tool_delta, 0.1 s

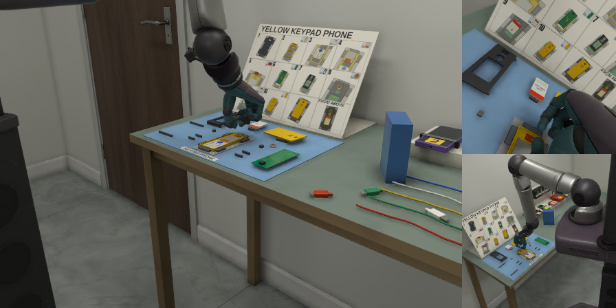R 10 340 1011, -10 99 1, 73 7 68, 2, tips 18 34 107, 19 59 108, 7 43 74, -10 40 66, -22 39 60. Base. Camera 366, -1 37 93, 100 2 0

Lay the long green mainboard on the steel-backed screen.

R489493492500499485503t500498500i499503500m500500499r500500500l500500500 B500500500
